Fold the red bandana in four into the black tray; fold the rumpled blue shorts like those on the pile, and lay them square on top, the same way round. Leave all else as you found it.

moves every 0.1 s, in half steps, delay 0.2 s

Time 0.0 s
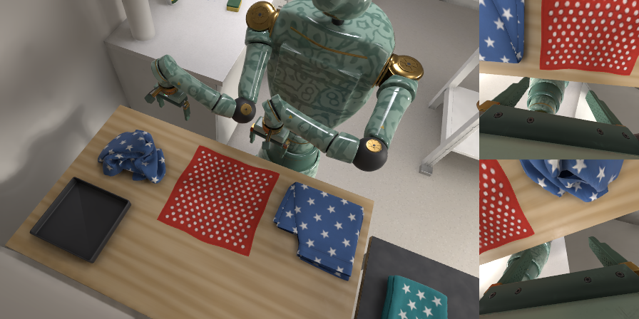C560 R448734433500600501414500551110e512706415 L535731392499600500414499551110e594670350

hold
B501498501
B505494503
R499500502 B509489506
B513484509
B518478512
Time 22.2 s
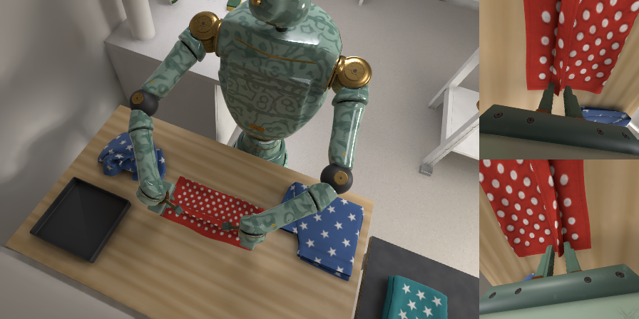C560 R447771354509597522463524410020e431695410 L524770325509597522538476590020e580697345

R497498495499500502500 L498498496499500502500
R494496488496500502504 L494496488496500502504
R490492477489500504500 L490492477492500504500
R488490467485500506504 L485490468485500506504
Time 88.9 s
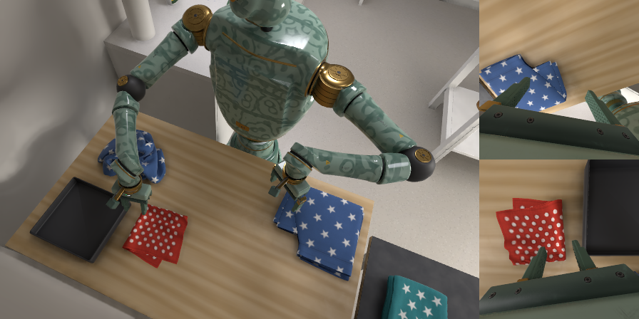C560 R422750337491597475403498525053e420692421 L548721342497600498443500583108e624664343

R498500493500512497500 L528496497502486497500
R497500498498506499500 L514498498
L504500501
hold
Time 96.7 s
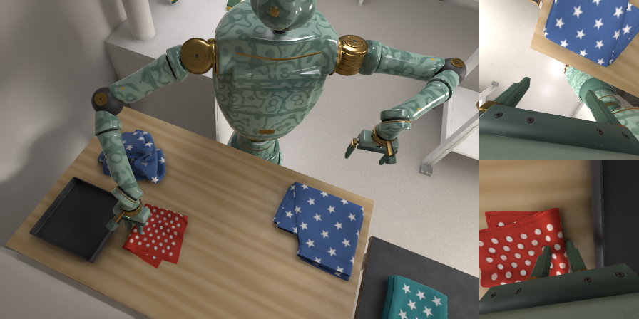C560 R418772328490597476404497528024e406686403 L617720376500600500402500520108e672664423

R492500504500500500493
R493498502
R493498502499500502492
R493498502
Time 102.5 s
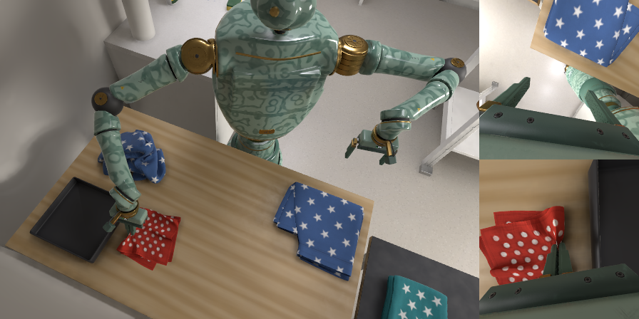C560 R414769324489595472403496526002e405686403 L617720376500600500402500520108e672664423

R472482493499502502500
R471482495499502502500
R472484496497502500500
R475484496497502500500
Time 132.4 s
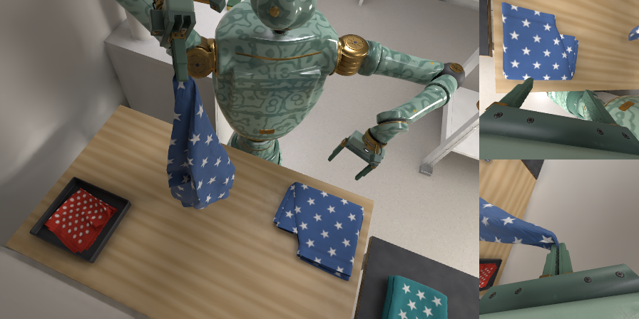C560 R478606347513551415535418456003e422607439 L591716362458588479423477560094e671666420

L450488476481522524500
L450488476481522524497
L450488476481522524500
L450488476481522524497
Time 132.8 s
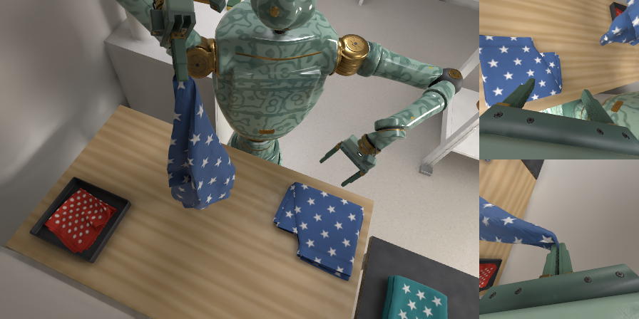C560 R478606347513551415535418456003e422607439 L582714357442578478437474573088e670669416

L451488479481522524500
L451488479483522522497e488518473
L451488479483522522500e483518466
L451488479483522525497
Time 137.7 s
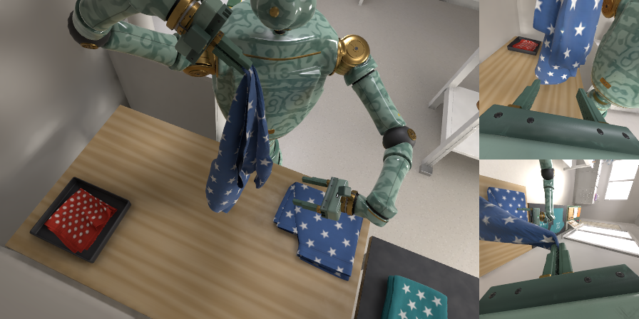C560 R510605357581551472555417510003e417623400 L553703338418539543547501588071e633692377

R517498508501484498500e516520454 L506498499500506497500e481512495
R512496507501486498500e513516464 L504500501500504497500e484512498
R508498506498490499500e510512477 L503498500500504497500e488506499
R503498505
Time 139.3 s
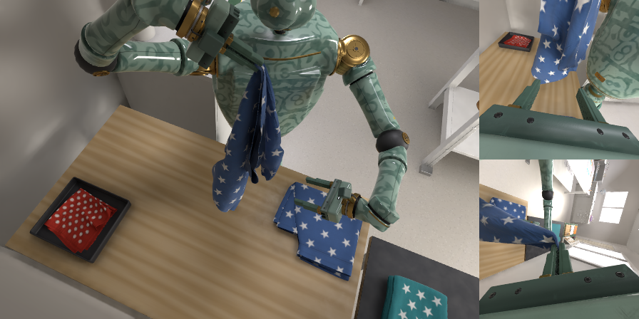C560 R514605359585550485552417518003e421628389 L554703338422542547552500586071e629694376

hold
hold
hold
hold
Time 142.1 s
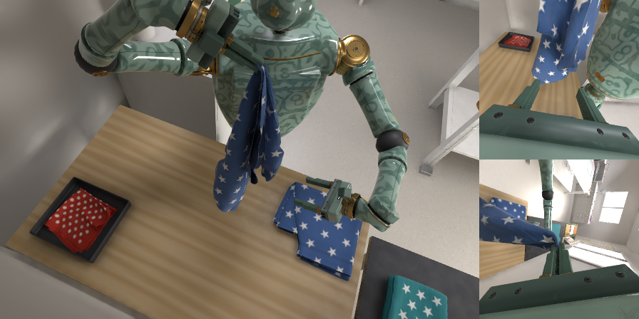C560 R514605359585550485552417518003e421628389 L554703338422542547552500586071e629694376

hold
hold
hold
hold
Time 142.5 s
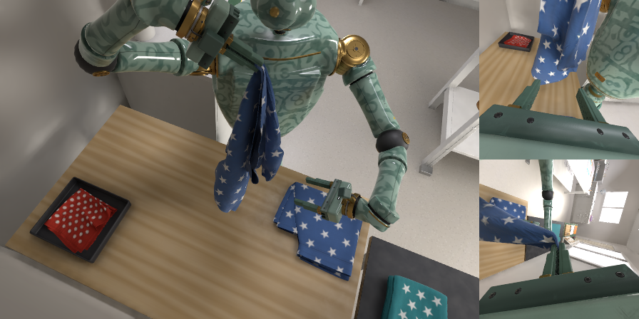C560 R514605359585550485552417518003e421628389 L554703338422542547552500586071e629694376

hold
hold
hold
hold
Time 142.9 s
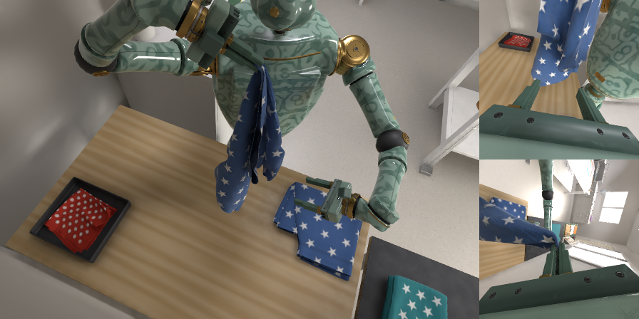C560 R514605359585550485552417518003e421628389 L554703338422542547552500586071e629694376

hold
hold
hold
hold
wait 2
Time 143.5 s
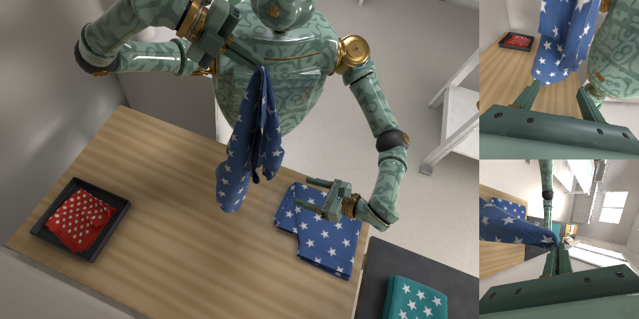C560 R514605359585550485552417518003e421628389 L554703338422542547552500586071e629694376

hold
hold
hold
hold
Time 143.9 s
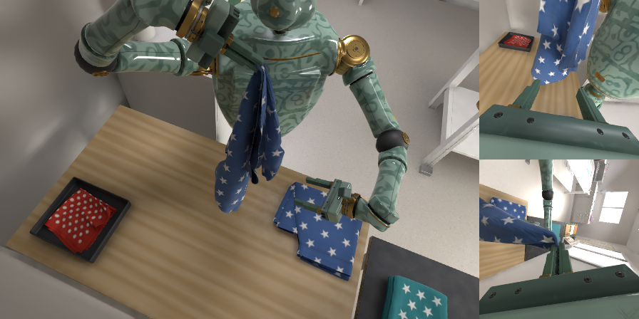C560 R514605359585550485552417518003e421628389 L554703338422542547552500586071e629694376

hold
hold
hold
hold
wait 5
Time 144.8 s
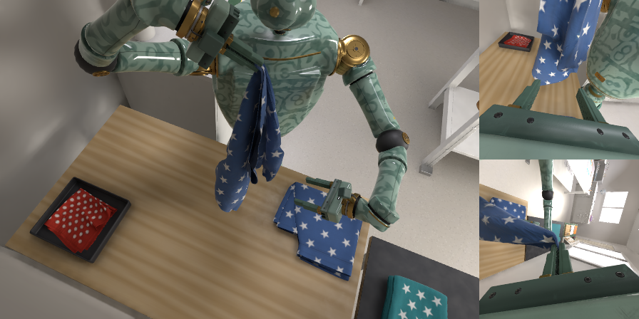C560 R514605359585550485552417518003e421628389 L554703338422542547552500586071e629694376

hold
L494502508502502501500
L486504517502504504505
L479506527503506505500
L474508530503506505508
L472510532505508507500
L474508530504508508500
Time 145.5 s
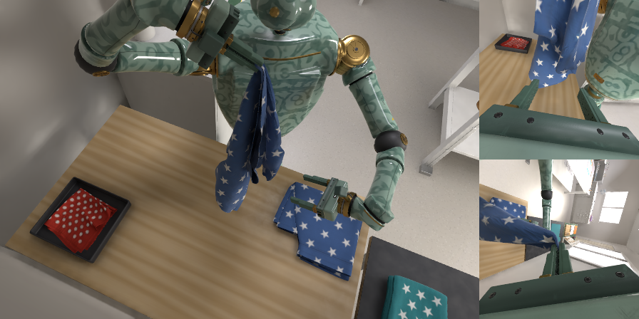C560 R514605359585550485552417518003e421628389 L551704342423539550554500584079e628697377

L480506525503506505500
L488504516
L495502509502502501500
hold
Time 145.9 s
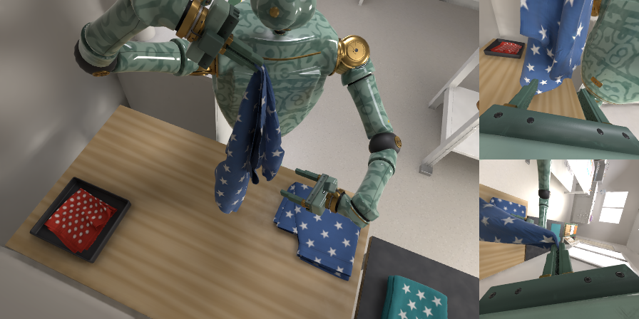C560 R514605359585550485552417518003e421628389 L546706348424534555558500581079e626700378

hold
L500498500
hold
hold
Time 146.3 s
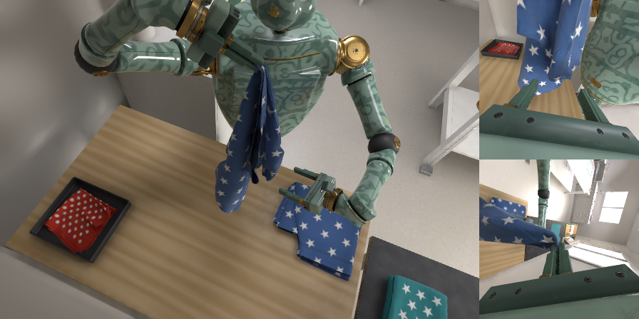C560 R514605359585550485552417518003e421628389 L546706348424534556559500581079e626701378

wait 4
L494502511499492502500
L484506520500482503500
L476510527502474504500
L469510529503470505500
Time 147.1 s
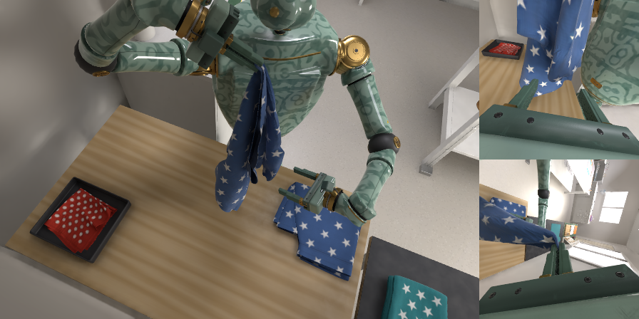C560 R514605359585550485552417518003e421628389 L544707350420533551554500584079e628704381

L463510527503470505500
L458508521502476507500
L458506515502482507500
L462504513502488504497
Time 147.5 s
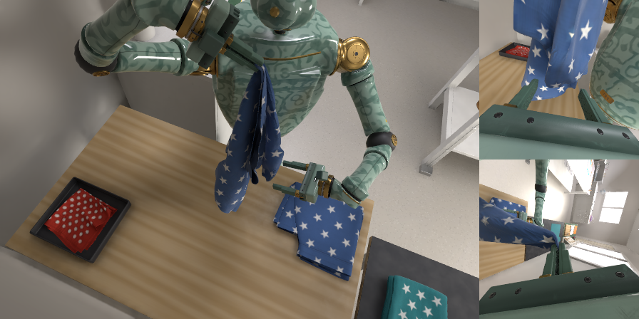C560 R514605359585550485552417518003e421628389 L536709355410529533535500594079e631713390

L470502512500492503500
L478500508500494503500
hold
hold
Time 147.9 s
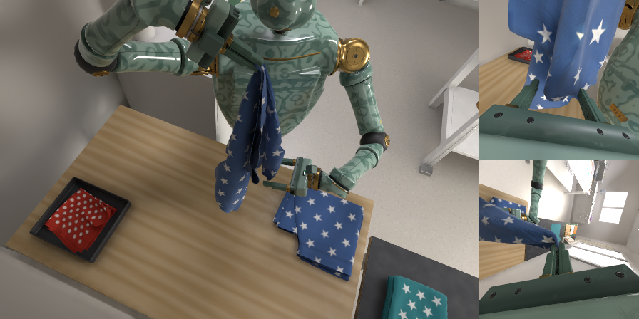C560 R514605359585550485552417518003e421628389 L530710357407526528529500596076e628717392

hold
L500500500500500500482
hold
hold
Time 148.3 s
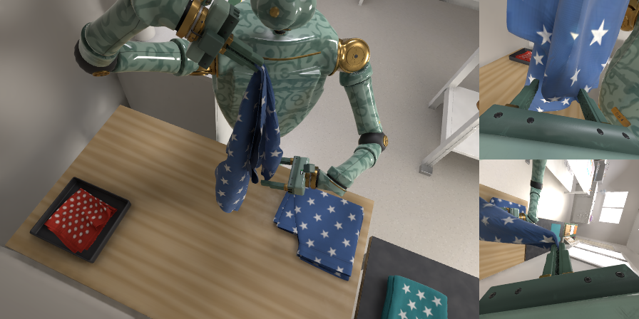C560 R514605359585550485552417518003e421628389 L529710357407526527528500596076e628718393

hold
L500498503500500500490
L500498503500500500490
L500500500500500500494
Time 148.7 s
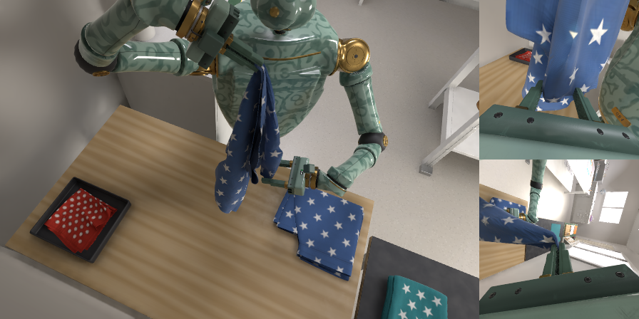C560 R514605359585550485552417518003e421628389 L529710357407526527528500596048e628718393

L500500500
hold
hold
L500498503500500500490
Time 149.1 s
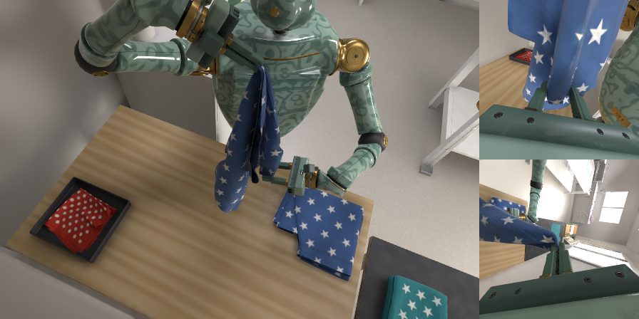C560 R514605359585550485552417518003e421628389 L529710357407526527528500596042e628718393

L500498503500500500490
L500500500500500500496
L500500500
hold
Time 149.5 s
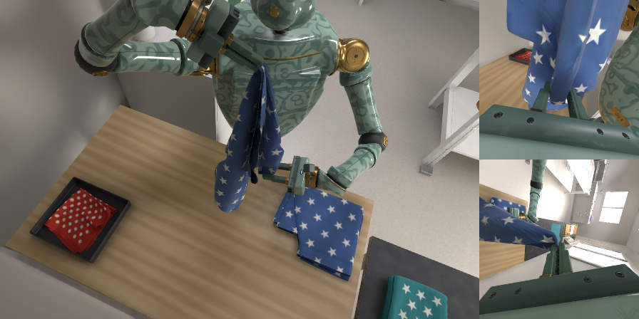C560 R514605359585550485552417518003e421628389 L529710357407526527528500596032e628718393

hold
L502498501500500500490
L502498501500500500490
L499500502500500500496
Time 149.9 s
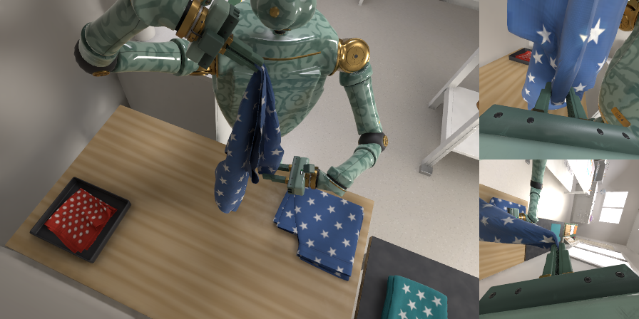C560 R514605359585550485552417518003e421628389 L529710357407526527528500596018e628718393

L499500502
hold
hold
L502498501500500500493
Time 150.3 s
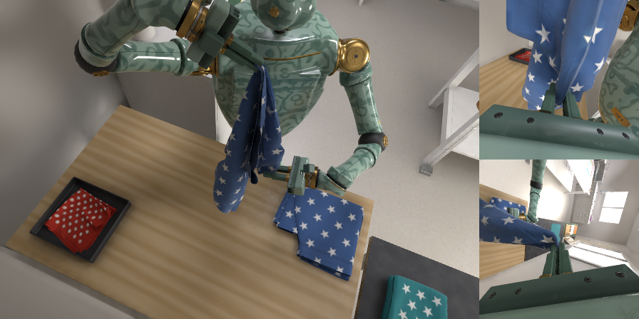C560 R514605359585550485552417518003e421628389 L529710357407526527528500596014e628718393

L500500500500500500493
L500500500500500500495
hold
hold
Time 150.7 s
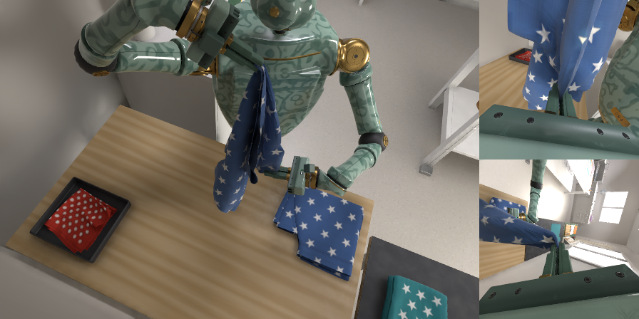C560 R514605359585550485552417518003e421628389 L529710357407526527528500596003e628718393

hold
hold
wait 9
B499500493
B498501480
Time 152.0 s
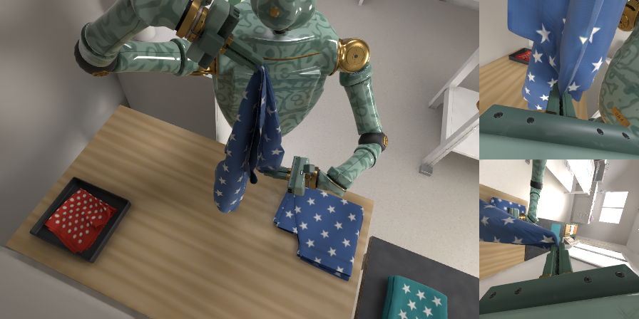C560 R514605359585550485552417518003e421628389 L529710357407526527528499596003e628718393

B498501464
B497501451
B496502440
B495502433
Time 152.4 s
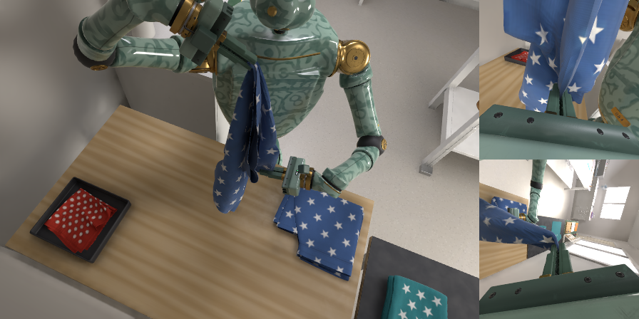C560 R508605361584550479554417514003e416628401 L522710359409525534535500594003e622718385

B495502430
L500498503 B495502430
B495502433
B495502440
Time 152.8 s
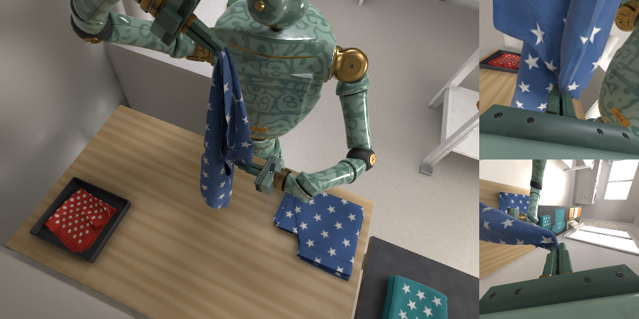C560 R489605372577550460555417502003e409628429 L502710366420526554555499583003e608718370

B496502452
L503500500499500502500 B497501465
B499500481
hold
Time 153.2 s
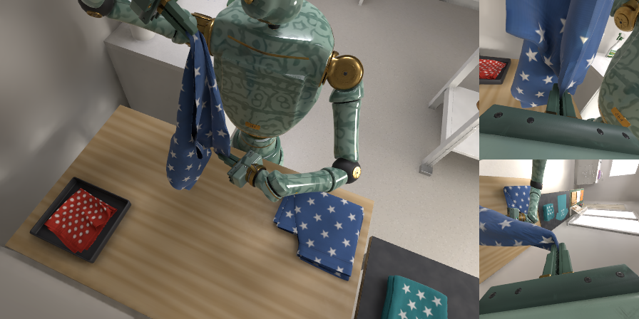C560 R479605381570550449555417494003e408628450 L492710374428526564567500575003e595718362

L500498500
hold
hold
hold
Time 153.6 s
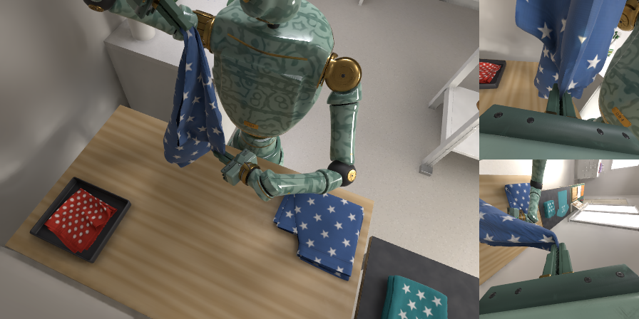C560 R478605382569550448555417493003e408628451 L490710374429525566568500573003e594718361

hold
hold
hold
hold
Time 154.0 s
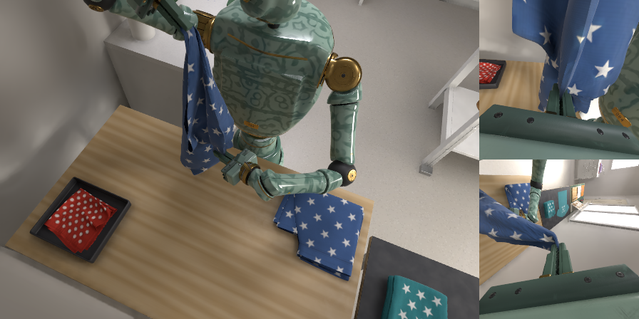C560 R478605382569550448555417493003e408628451 L490710374429525566568500573003e594718361

hold
hold
hold
hold
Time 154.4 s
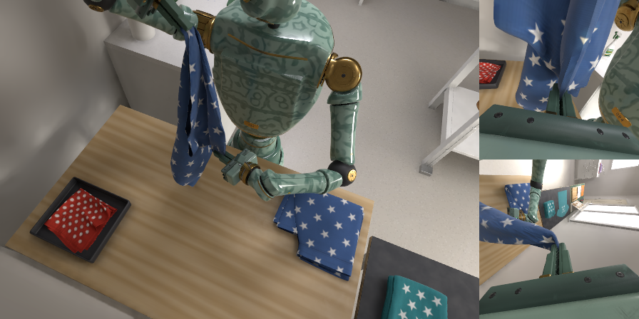C560 R478605382569550448555417493003e408628451 L490710374429525566568500573003e594718361

hold
hold
hold
hold
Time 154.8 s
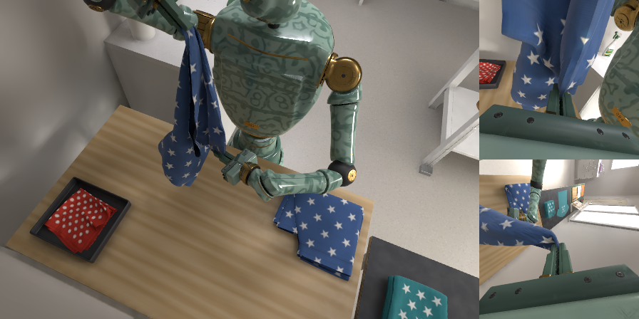C560 R478605382569550448555417493003e408628451 L490710374429525566568500573003e594718361

hold
hold
hold
hold
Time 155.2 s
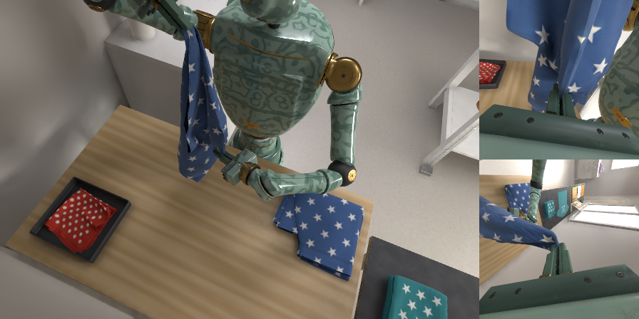C560 R478605382569550448555417493003e408628451 L490710374429525566568500573003e594718361

hold
hold
hold
hold
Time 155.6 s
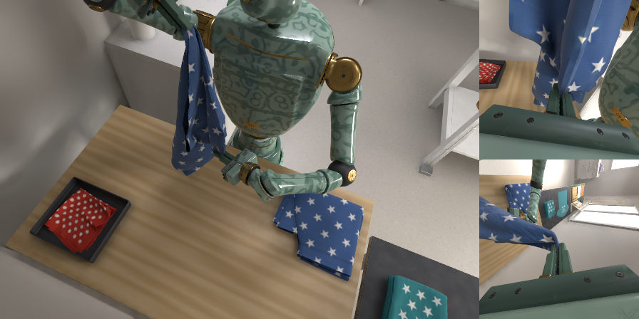C560 R478605382569550448555417493003e408628451 L490710374429525566568500573003e594718361

hold
hold
hold
hold
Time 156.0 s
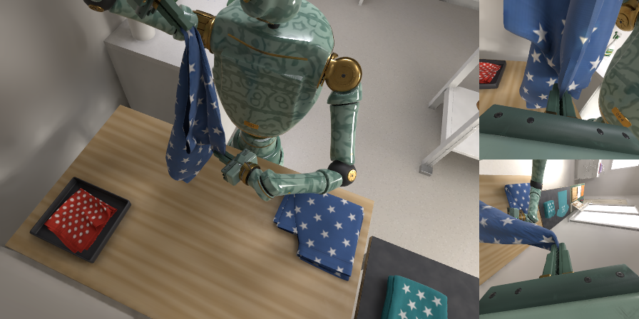C560 R478605382569550448555417493003e408628451 L490710374429525566568500573003e594718361

hold
hold
hold
hold
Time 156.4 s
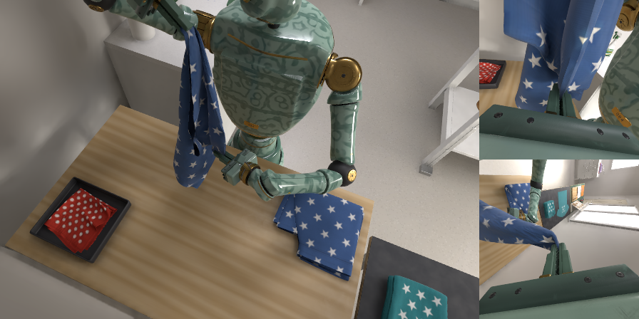C560 R478605382569550448555417493003e408628451 L490710374429525566568500573003e594718361

hold
hold
hold
hold
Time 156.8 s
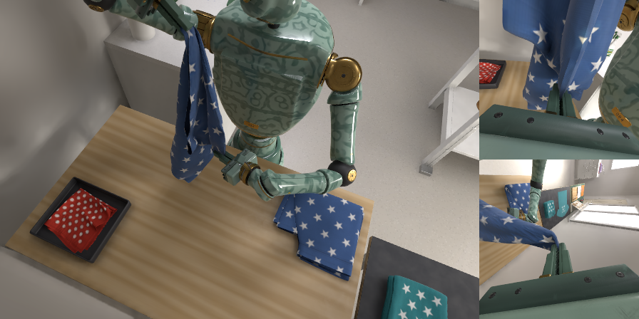C560 R478605382569550448555417493003e408628451 L490710374429525566568500573003e594718361

hold
hold
hold
hold
